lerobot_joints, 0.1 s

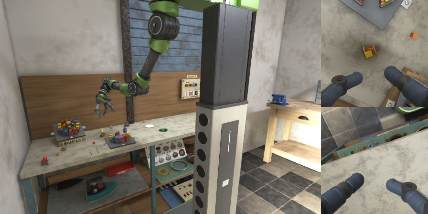R joints 43 -7 138 -35 -106 -137, 268 -478 298, 0 0 -100, 24 97 0, 66, tips 0 -21 146, 12 104 128, -12 21 147. L joints 17 28 69 -45 -105 -88, 562 459 176, -7 5 -100, -48 88 8, 66, tips 0 20 145, 12 -104 128, -12 -21 146. Torso joints 781. Base. Camera -701 689 519, 85 -48 -23, -50 -87 -1
{"right_j1.pos": 43.3, "right_j2.pos": -6.8, "right_j3.pos": 137.8, "right_j4.pos": -35.2, "right_j5.pos": -105.5, "right_j6.pos": -136.6, "right_grip.pos": 53, "right_thumb_x.pos": 0.0, "right_thumb_y.pos": -21.2, "right_thumb_z.pos": 145.6, "right_index_x.pos": 11.5, "right_index_y.pos": 103.7, "right_index_z.pos": 128.1, "right_middle_x.pos": -11.5, "right_middle_y.pos": 21.0, "right_middle_z.pos": 147.0, "left_j1.pos": 17.4, "left_j2.pos": 28.1, "left_j3.pos": 68.9, "left_j4.pos": -44.6, "left_j5.pos": -104.5, "left_j6.pos": -88.3, "left_grip.pos": 52, "left_thumb_x.pos": 0.0, "left_thumb_y.pos": 20.4, "left_thumb_z.pos": 145.5, "left_index_x.pos": 11.5, "left_index_y.pos": -103.7, "left_index_z.pos": 128.0, "left_middle_x.pos": -11.5, "left_middle_y.pos": -21.1, "left_middle_z.pos": 146.2, "t1.pos": 780.7, "forward.pos": 0.0, "left.pos": 0.0, "turn_left.pos": 0.0}

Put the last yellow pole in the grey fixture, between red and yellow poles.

{"right_j1.pos": 43.4, "right_j2.pos": -6.8, "right_j3.pos": 137.9, "right_j4.pos": -35.2, "right_j5.pos": -105.5, "right_j6.pos": -136.7, "right_grip.pos": 52, "right_thumb_x.pos": 0.0, "right_thumb_y.pos": -21.4, "right_thumb_z.pos": 145.8, "right_index_x.pos": 11.5, "right_index_y.pos": 104.0, "right_index_z.pos": 128.4, "right_middle_x.pos": -11.5, "right_middle_y.pos": 20.9, "right_middle_z.pos": 147.0, "left_j1.pos": 17.0, "left_j2.pos": 32.0, "left_j3.pos": 63.4, "left_j4.pos": -45.4, "left_j5.pos": -104.0, "left_j6.pos": -87.3, "left_grip.pos": 52, "left_thumb_x.pos": 0.0, "left_thumb_y.pos": 20.5, "left_thumb_z.pos": 145.4, "left_index_x.pos": 11.5, "left_index_y.pos": -102.9, "left_index_z.pos": 128.6, "left_middle_x.pos": -11.5, "left_middle_y.pos": -21.4, "left_middle_z.pos": 146.3, "t1.pos": 780.6, "forward.pos": 0.0, "left.pos": 0.1, "turn_left.pos": 0.0}
